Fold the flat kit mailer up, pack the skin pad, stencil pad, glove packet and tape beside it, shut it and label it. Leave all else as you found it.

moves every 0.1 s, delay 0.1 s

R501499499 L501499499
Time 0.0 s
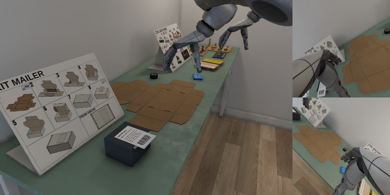C526 R610562530500600500404500528104t509490633i525612635m507613635r489613631e706475492 L532562448500600500596500472104t509510633i525388635m506387635r489387631e558494354

R501496499 L501496499
R501490499e498492502 L501490499e500493502
R501481498e498483502 L501481498e499484501
R501473498e498477501 L501474498e500478501
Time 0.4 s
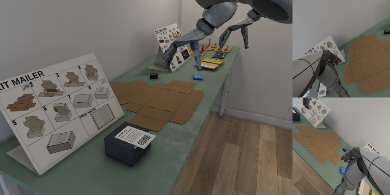C526 R610559530500600500404500528104t509490633i525612635m507613635r489613631e706474491 L532559448500600500596500472104t509510633i525388635m506387635r489387631e559493354

R501473498e498478500 L501474498e500478501
R501475499e498479501 L500476498e500480502
R501478499e498479503 L500478499e499480502
R500477499e498478503 L500477499e499479502
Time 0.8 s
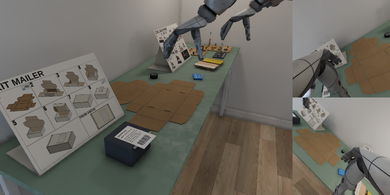C526 R610549530500600500404500528104t509490633i525612635m507613635r489613631e706464491 L532549448500600500596500472104t509510633i525388635m506387635r489387631e559484354

R500478499e498479503 L501478499e499480502
R501484499e497481505 L501484498e499483502
Re498490505
R501498498
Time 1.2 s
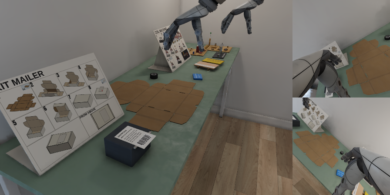C526 R610542530500600500404500528104t509490633i525612635m507613635r489613631e706455491 L532542448500600500596500472104t509510633i525388635m506387635r489387631e559475354

hold
hold
hold
B500499500
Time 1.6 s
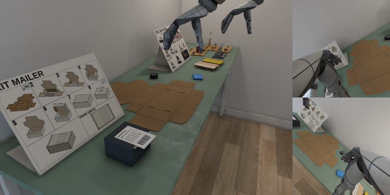C526 R610542530500600500404500528104t509490633i525612635m507613635r489613631e706455492 L532542448500600500596500472104t509510633i525388635m506387635r489387631e558475354

B502493499
B506483498
B510472497
B512462496
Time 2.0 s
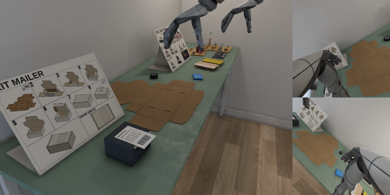C526 R610541534500600500404500528104t509490633i525612635m507613635r489613631e706455495 L532541452500600500596500472104t509510633i525388635m506387635r489387631e558475358

L501500503 B515453495
B517446494
R502499500 B519442493
B520438493
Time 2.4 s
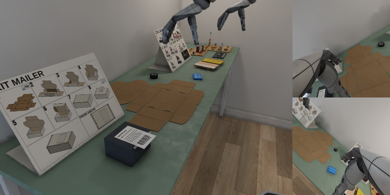C526 R612542557500600500404500529104t509490633i525612635m507613635r489613631e707455514 L533542476500600500596500471104t509510633i525388635m506387635r489387631e557475379

B520437493
B519439493
B519442493
B517448494
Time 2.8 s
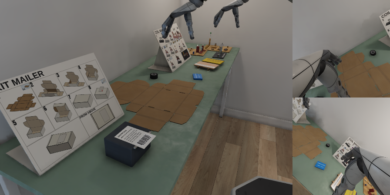C526 R615542585500600499405500531104t509490633i525612635m507613635r489613631e709455539 L534542506500600500595500469104t509510633i525388635m506387635r489387631e557475408

B515455495
B512464496
B508474497
B505485498
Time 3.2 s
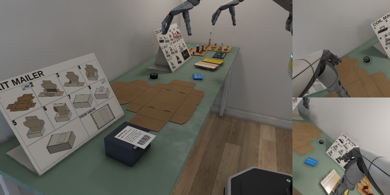C526 R617542604500600499405500533104t509490633i525612635m507613635r489613631e711454558 L535542526500600500595500467104t509510633i525388635m506387635r489387631e556474429

hold
hold
hold
hold
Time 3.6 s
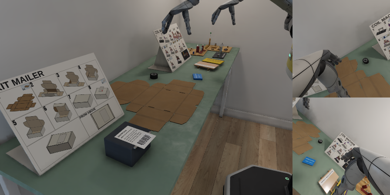C526 R617541606500600500406500533104t509490633i525612635m507613635r489613631e711454562 L535541528500600500594500467104t509510633i525388635m506387635r489387631e556474433

hold
hold
hold
hold
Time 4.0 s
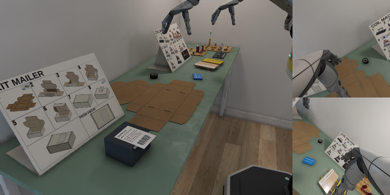C526 R617542606500600499406500533104t509490633i525612635m507613635r489613631e711455563 L535542529500600500594500467104t509510633i525388635m506387635r489387631e557475434

L492519489500506500500
R501499499 L483540482500513500500
L478553477500516500500
L478551477501516500500
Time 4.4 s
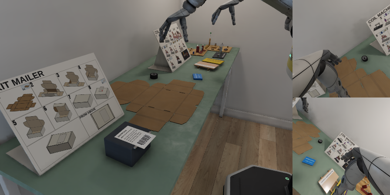C526 R618542606500600500406500533104t509490633i525612635m507613635r489613631e711455562 L532549525500600499591500459104t509510633i525388635m506387635r489387631e553479429

L479551476501516500500
L480550477501516500500
L480551477501516500500
L478551477501516500500
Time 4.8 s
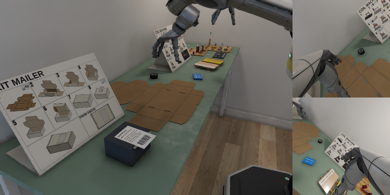C526 R617542606500600500406500533104t509490633i525612635m507613635r489613631e711455563 L522573516500600500578500437104t509510633i525388635m506387635r489387631e544492418

L477551476501516500500
L478551477501515500500e491539478
L479551477501515500500
L480547479501515500500
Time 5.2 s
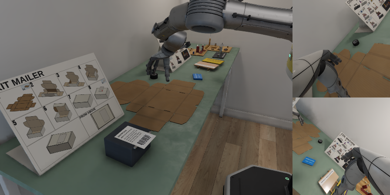C526 R617542606500600500406500533104t509490633i525612635m507613635r489613631e711455563 L513595507500600500562500421104t509510633i525388635m506387635r489387631e539508408

L486530485
L494512493501503501500
hold
L502498499500500500500
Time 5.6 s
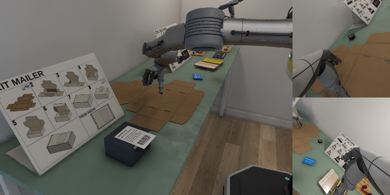C526 R617542606500600500406500533104t509490633i525612635m507613635r489613631e711455563 L508605502499600501553501415104t509510633i525388635m506387635r489387631e538520402

L501498499
hold
hold
R501500499500499500500
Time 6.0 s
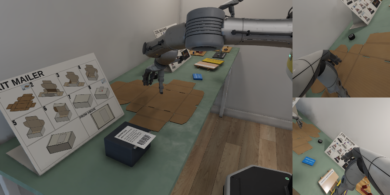C526 R617542606500600500406500533104t509490633i525612635m507613635r489613631e711455563 L508605502500600501553501415104t509510633i525388635m506387635r489387631e538520402

R502501499501496500500
R502503500503492499500
R501506501504488498500
R501509502506484498500
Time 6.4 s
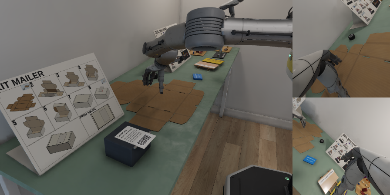C526 R618543607501600502403500525104t509490633i525612635m507613635r489613631e712456564 L508605502500600501553501415104t509510633i525388635m506387635r489387631e538520402

R500512503507480498500
R500514504509475498500
R497518504510471498500
R494521504512467498500
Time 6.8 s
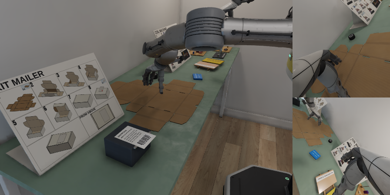C526 R617549609501599514400502495104t509490633i525612635m507613635r489613631e714464572 L508605502500600501553501415104t509510633i525388635m506387635r489387631e538520402

R490524504514463499500
R486525504516460500500
R481528502517456501500
R475529499519453501500e480544537
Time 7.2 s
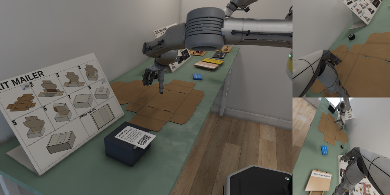C526 R612559612489594532417509445104t509490633i525612635m507613635r489613631e713478585 L508605502500600501553501415104t509510633i525388635m506387635r489387631e538520402

R468530496520450502500e474548537
R462529492521448504500
R457529487522445505500
R452526482522444506500e452541526
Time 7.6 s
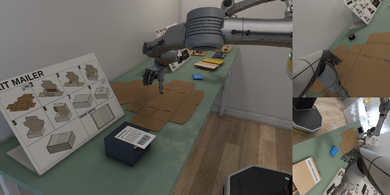C526 R596571610458583538472529408104t509490633i525612635m506613635r489613631e704495599 L508605502500600501553501415104t509510633i525388635m506387635r489387631e538520402

R448523476522442507500e445538522
R445519469523441508500e440532516
R445517464522441508500e435526510
R446513460522441507500e434523505
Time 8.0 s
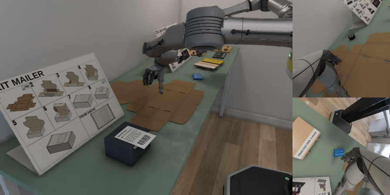C526 R573581599427567513541557429104t509490633i525612635m506613635r489613631e683510608 L508605502500600501553501415104t509510633i525388635m506387635r489387631e538520402

R449510457521441507500e431516499
R453508455521442506500e433513494
R457505455520444505500e432507488
R462502455519447503500e436502484
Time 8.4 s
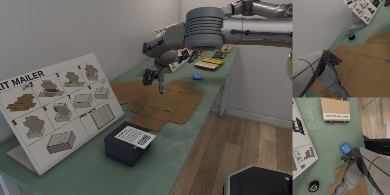C526 R555585583427563473567573489104t509490633i525612635m506613635r489613631e656517608 L508605502500600501553501415104t509510633i525388635m506387635r489387631e538520402

R467500458518450501500e439498480
R471498461517453500500e445497478
R476496465516457500500e449495476
R480495468515462499500e456493476
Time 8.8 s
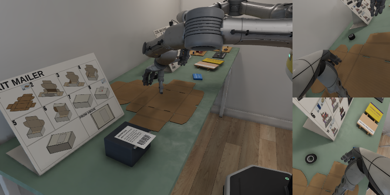C526 R540586563461573444545568558104t509490633i525612635m506613635r489613631e632517600 L508605502500600501553501415104t509510633i525388635m506387635r489387631e538520402

R484494473513467498500e461491476
R486495477512471497500e466493477
R489495481510476497500
R492495485508481498500
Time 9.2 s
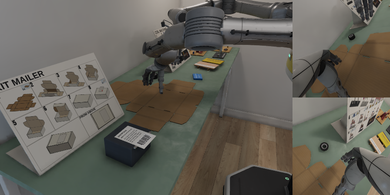C526 R535585553490584447513554583104t509490633i525612635m506613635r489613631e617513591 L508605502500600501553501415104t509510633i525388635m506387635r489387631e538520402

R495496490506486499500
R498497493504492499500
R500498496502497500500
R501499498501499500500
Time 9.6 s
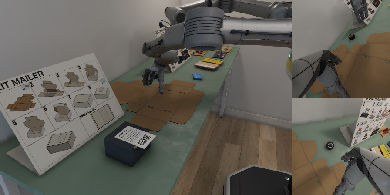C526 R533584549501588453499547588104t509490633i525612635m506613635r489613631e611511586 L508605502500600501553501415104t509510633i525388635m506387635r489387631e538520402

R501499500
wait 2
R501499499
hold
R502498498
hold
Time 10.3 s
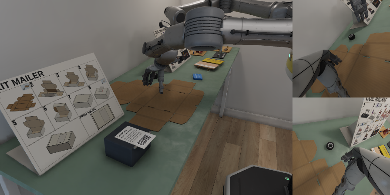C526 R533584549501588453499547588104t509490633i525612635m506613635r489613631e611511586 L508605502500600501553501415104t509510633i525388635m506387635r489387631e538520402

hold
hold
R497507502498500499500t500502501i500498501m500498500r500498500 L502518500
R492516504495499499500t501505501i500495501m500494500r500494500 L502535501500501500500
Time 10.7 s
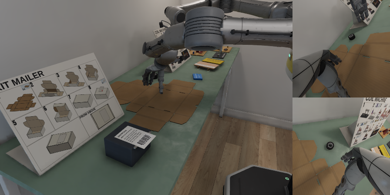C526 R533583549501588453499547588104t509490633i525612635m506613635r489613631e611511586 L508605502500600501553501415104t509510633i525388635m506387635r489387631e538520402

R489521505494499499500t501508500i500492500m500491500r500492500 L502539501
R489520505494499499500t502509500i500492499m500490500r500490500 L501527501
R490520504494499499500t502510500m500490500r500490500 L508513499500497501500
R490520504494499499500t502510500i500495499m500490500r500490500 L516508496499495500500
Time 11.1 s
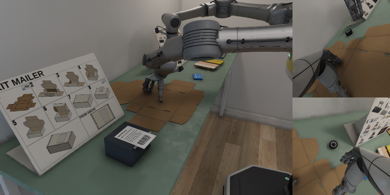C526 R529592551504584446498554584085t510501634i525601636m506602635r489602631e609517585 L508617503499600502552502415104t509510633i525388635m506387634r489387631e538528405

R489521504494499499500t502510500i500493500m500490500r500490500 L519507497498494499500
R489521505495499498500t502510500i500490500m500490500r500490500 L520507497498493498500
R490520505495499499500t502511500i500490500m500489500r500489500 L520508497499493498500m502506502
R491519504495500499500t502510500i500490500m500489500r500489500 L518509497499495499500m502508502
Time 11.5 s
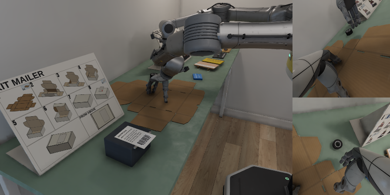C526 R524600552508579439499561579060t513513634i525591635m506588635r489589631e605526582 L514618502499600501560502420104t509511633i525387635m505381634r489387631e538524406

R494512502497500500500t502509500i500490500m500489500r500489500 L512509497498497499500m502509503
Rt501509500i500489500m500490500r500490500 Lm501510503
Rt501508500i500489500m500495500r500495500 Lm501511503
Rt500502500i500495500m500497500r500497500 Lm501512503
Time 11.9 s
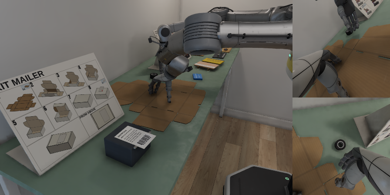C526 R522605553508576436499564577034t514526634i525577635m506574635r489575631e603531580 L517618502498600501562502422104t509511633i525387635m506382634r489387631e538524406

R500499500500500500500t500502500i500497500 L505510498t500498500m501513503
Rt500505499i500497499m500497499 Lm501514503
R500503499499502500500t500501500i500499500m500499500 L501506498499502498500t500498501m501515503
R499510500498504500500t500504499i500497499m500498499 L492499499499505498500t500497501m501516503
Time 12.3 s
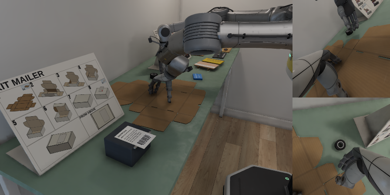C526 R522605553508576436499564577026t515530634i525572635m506572635r489573631e603531580 L517618502498600501562503422104t509512632i525387635m506382634r489387631e538524407

R497515500497506500500t501511497i499493499m500497499 L486500500499507498500m501516503
R497517500496507500500t499500500i500501500m500500501 L486507500499507498500t500497501m500513502
R498513499497506500500t499495502m500502501 L491512498t500500501
Ri501504501 L496512496t500501500m498500501
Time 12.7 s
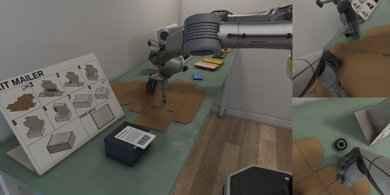C526 R521611554503573432505568573020t516534633i524570635m506571635r489573631e603535579 L512617504498600502554503416100t509509633i525387635m509399636r489387631e538524406

L498512495m498495501
R499501500 Lm498493501
Lm497491501
L499511495497500498500m497490501
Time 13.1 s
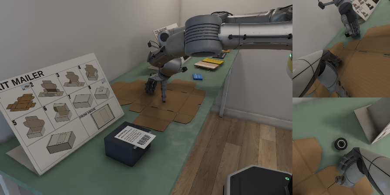C526 R520612553502573432506568573027t515529635i525572635m506572635r489573631e603537578 L512617504498600503554504416101t509510633i525388635m510399635r489387631e538525406

Lm496489501
Lt500501500m496488501
Lm495487501
Lm495485501
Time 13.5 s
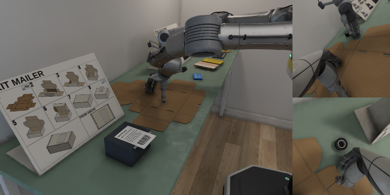C526 R520612553502573432506568573027t515529635i525572635m506572635r489573631e603537578 L512617504498600503554503416102t509510633i525388635m508395635r489387631e538526406

R499503499 L500511496m495484501
R498509498500501500500 Lm496486500
R497512496 Lm497488499
R496508492 Lm499493499
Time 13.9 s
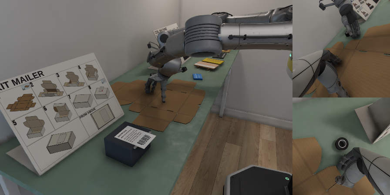C526 R520614553501573432507568573027t515529635i525572635m506572635r489573631e602538578 L511617503498600503554503416104t509510633i525388635m504382635r489387631e538526406

R497503490 Lm500497500
R498502492m501504501 Lm500499500
R499501495m501505502 Lm501501501
R499498496m501505502 Lm501502501
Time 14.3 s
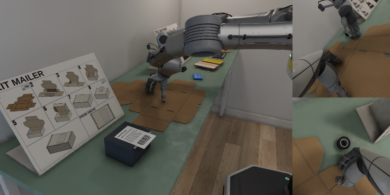C526 R519614552501573432507568573026t515529635i525573635m506569634r489573631e601538576 L511618503499600502554502416104t509510633i525388635m503380634r489387631e538526407

R500496498m500506502 Lm502504501
R502497502i500497500 Lm502505501
R503500503502500500500 Lm503506502
R502504500509500500500m500499500 Lt500499500m503507502
